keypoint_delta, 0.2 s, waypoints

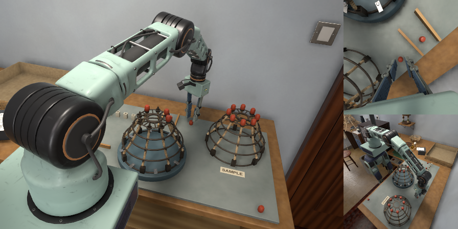R 141 622 894, 0 100 -1, -72 1 69, 29. Base. Camera 686, 5 57 82, 100 -8 0

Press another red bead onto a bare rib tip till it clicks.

R500500500501500500501500500 B500500500
